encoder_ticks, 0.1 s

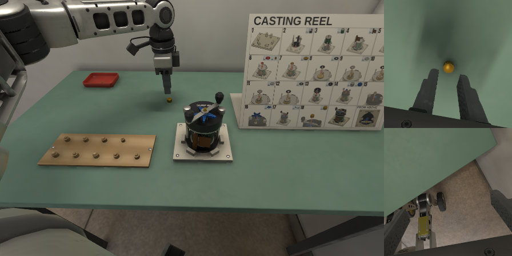R joints 130 64 -103 95 -71 112 -148, 400 -357 1075, 0 0 -100, 0 -100 0, 110. L joints 103 43 -104 74 100 -88 -35, 535 286 909, 0 0 -100, 91 42 0, 27. Torso joints 328. Base. Head 22 45. Camera 115 30 1203, 65 26 -71, 37 -93 0
3523,2781,880,3126,1244,3318,366,110,3216,2539,864,2892,3191,1051,1647,27,328,0,0,2048,2295,2563

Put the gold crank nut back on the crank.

3523,2780,879,3126,1244,3317,366,110,3197,2539,861,2896,3180,1075,1731,27,328,0,0,2048,2295,2563
